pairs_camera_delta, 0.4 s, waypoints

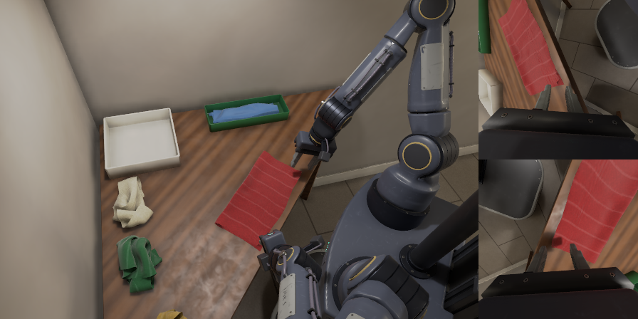R 197 15 1059, -25 61 75, -97 -17 -19, 46. L 71 232 882, -21 8 98, 34 94 0, 28. Base. Camera 889, 4 -62 -78

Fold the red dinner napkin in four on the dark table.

R: position x=-59 y=-10 z=-2 rotation rx=-2.5 ry=-1.7 rz=-15.2 | L: position x=+5 y=-14 z=+8 rotation rx=+3.2 ry=-6.5 rz=-25.9 grip=+21 | base forward=+0 left=+0 turn_left=+0.0
